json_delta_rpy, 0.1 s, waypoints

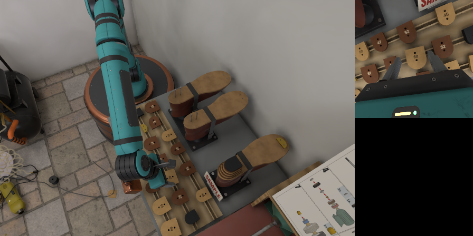R 738 -210 815, 14 43 -89, 95 -31 0, 70. Camera 982 -348 1707, -40 31 -86, 61 79 0

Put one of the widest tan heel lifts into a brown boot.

{"arm": {"position": {"x": 2.6, "y": -2.2, "z": -18.8}, "rotation": {"roll": 0.1, "pitch": 0.2, "yaw": 0.2}}}
